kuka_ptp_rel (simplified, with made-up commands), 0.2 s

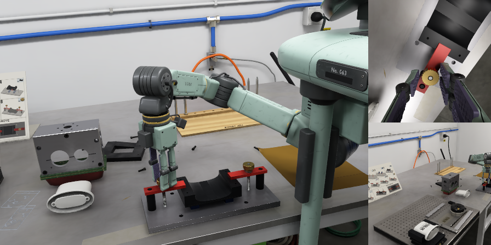R joints -31 105 -69 103 -70 106 -158, 265 455 102, 0 0 -100, -89 -46 0, 36. Torso joints 615. Base. Camera -461 563 516, 91 -22 -35, -25 -97 -6

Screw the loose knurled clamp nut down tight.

PTP_REL {A1 0.02, A2 -0.07, A3 -0.06, A4 0.05, A5 -0.05, A6 -0.05, A7 -0.01}
GRIP(20.8)
